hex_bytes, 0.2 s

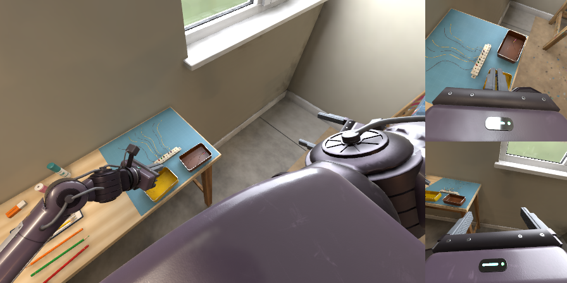R 322 464 357, -67 32 67, 64 -21 74, 110. L -191 582 279, 34 73 59, 86 0 -51, 3. Base. Camera 690, 0 83 55, 100 0 0

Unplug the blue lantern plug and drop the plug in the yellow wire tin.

80080080080080080000077183391980A7BA7FBFFB800800800
